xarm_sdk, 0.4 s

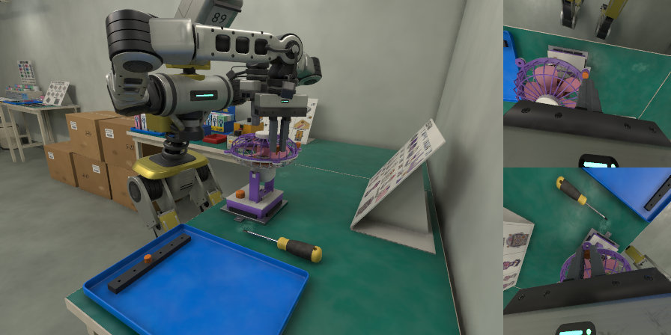R 457 -89 224, 0 0 -100, -61 -80 0, 12. L 291 43 249, 0 1 -100, -6 100 1, 0. Base. Camera 769 -602 375, -57 75 -33, 79 61 3
right.set_servo_cartesian([456.7, -88.6, 223.8, -179.9, 0.3, -37.3])
right.set_gripper_position(96)
left.set_servo_cartesian([290.8, 43.4, 248.9, 179.6, -0.2, -176.5])
left.set_gripper_position(0)
base.move(0.0, 0.0, 0.0)

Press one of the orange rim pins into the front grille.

right.set_servo_cartesian([456.7, -88.6, 223.5, -180.0, 0.3, -37.3])
right.set_gripper_position(2)
left.set_servo_cartesian([290.7, 41.2, 220.7, 179.9, -0.1, -177.7])
left.set_gripper_position(2)
